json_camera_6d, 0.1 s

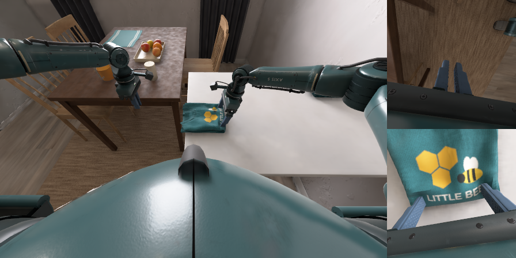R 134 -68 634, -20 58 79, 1 -81 59, 108. L -246 -108 588, -1 59 81, -5 81 -58, 12. Base. Head 0 54. Camera 1287, 0 -58 -81
{"right": {"position": [0.134, -0.068, 0.634], "rotation": [-0.980, -0.121, -0.157, 0.005, -0.809, 0.588], "gripper": 0.108}, "left": {"position": [-0.246, -0.108, 0.588], "rotation": [0.999, 0.045, -0.024, -0.051, 0.810, -0.585], "gripper": 0.012}, "base": [0.000, 0.000, 0.000], "head": [0.001, 0.948]}

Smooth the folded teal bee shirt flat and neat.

{"right": {"position": [0.129, -0.066, 0.637], "rotation": [-0.980, -0.121, -0.157, 0.006, -0.810, 0.587], "gripper": 0.108}, "left": {"position": [-0.246, -0.108, 0.587], "rotation": [0.999, 0.045, -0.024, -0.051, 0.810, -0.585], "gripper": 0.012}, "base": [0.000, 0.000, 0.000], "head": [0.001, 0.948]}
